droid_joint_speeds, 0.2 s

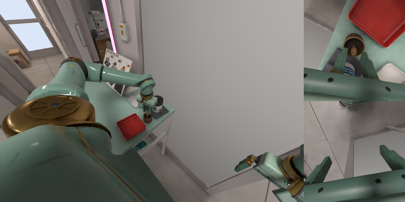R joints 93 34 -96 116 -126 102 -130, 395 -115 166, 0 0 -100, 0 100 0, 110. L joints 75 80 -91 114 -127 86 -151, 368 406 87, 0 0 -100, -31 95 0, 31. Torso joints 387. Base. Head 49 43. Camera 104 62 579, 48 55 -68, 75 -66 0

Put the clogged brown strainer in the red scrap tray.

[0.00, 0.00, 0.00, 0.00, 0.00, 0.00, 0.00, 0.00, -0.12, -0.07, -0.04, -0.08, -0.02, -0.17, 0.09, 0.72, 0.000, 0.000, 0.000, 0.00, 0.00, 0.00]
